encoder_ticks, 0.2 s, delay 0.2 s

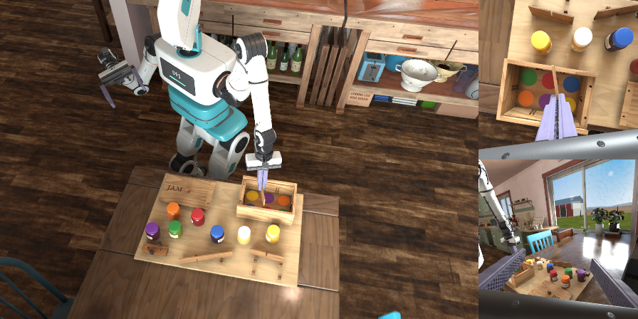R joints 10 24 18 144 -80 77 -6, 337 -89 376, 31 95 -7, 92 -31 -25, 128. L joints 170 18 118 136 11 16 -25, 192 509 168, 10 11 -99, 76 -65 0, 3. Torso joints 341. Base. Camera 849 941 1325, -47 -40 -79, -67 75 2
2160,2323,2252,3683,1139,2927,1975,128,3981,2249,3385,3590,2174,2234,1766,3,341,0,0,2048

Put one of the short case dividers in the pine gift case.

2161,2323,2253,3684,1139,2927,1976,128,3977,2273,3375,3609,2215,2202,1676,0,340,0,0,2048
